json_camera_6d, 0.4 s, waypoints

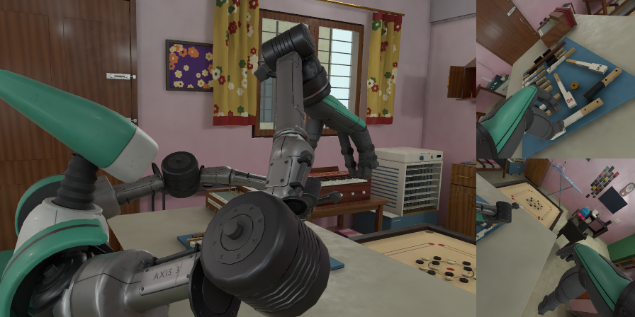R 157 24 648, -2 99 13, 89 -4 46, 96, tips 15 -12 123, 21 106 124, 4 106 125, -13 107 122, -28 104 102. L 135 261 1049, -1 99 14, 47 13 -87, 18, tips 15 -30 124, 24 -63 126, 7 -64 125, -10 -40 67, -21 -39 60. Base. Camera 466, 2 -99 -13
{"right": {"position": [0.157, 0.024, 0.648], "rotation": [-0.457, -0.128, 0.880, 0.889, -0.044, 0.456], "gripper": 0.096, "thumb": [0.015, -0.012, 0.123], "index": [0.021, 0.106, 0.124], "middle": [0.004, 0.106, 0.125], "ring": [-0.013, 0.107, 0.122], "little": [-0.028, 0.104, 0.102]}, "left": {"position": [0.135, 0.261, 1.049], "rotation": [0.884, -0.055, 0.464, 0.467, 0.130, -0.875], "gripper": 0.018, "thumb": [0.015, -0.030, 0.124], "index": [0.024, -0.063, 0.126], "middle": [0.007, -0.064, 0.125], "ring": [-0.010, -0.040, 0.067], "little": [-0.021, -0.039, 0.060]}, "base": [0.000, 0.000, 0.000]}

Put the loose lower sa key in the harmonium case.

{"right": {"position": [0.156, 0.024, 0.649], "rotation": [-0.458, -0.128, 0.880, 0.889, -0.044, 0.456], "gripper": 0.096, "thumb": [0.015, -0.012, 0.123], "index": [0.021, 0.106, 0.124], "middle": [0.004, 0.106, 0.125], "ring": [-0.013, 0.107, 0.122], "little": [-0.028, 0.104, 0.102]}, "left": {"position": [0.136, 0.292, 1.049], "rotation": [0.881, -0.063, 0.469, 0.473, 0.128, -0.872], "gripper": 0.018, "thumb": [0.015, -0.030, 0.124], "index": [0.024, -0.063, 0.126], "middle": [0.007, -0.064, 0.125], "ring": [-0.010, -0.041, 0.066], "little": [-0.021, -0.040, 0.059]}, "base": [0.000, 0.000, 0.000]}
